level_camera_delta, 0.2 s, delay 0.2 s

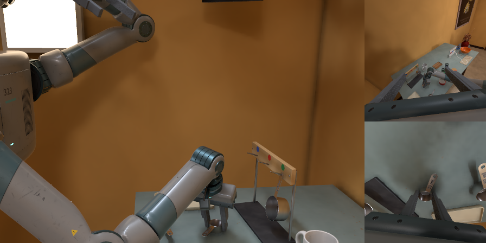R 107 549 924, 16 91 39, -93 0 38, 42. L -189 -60 1016, 74 50 -45, -52 0 -85, 128. Camera 1371, 0 24 97, 100 -1 0

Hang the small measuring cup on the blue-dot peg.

R500478499496493497486 L500500500500500500500
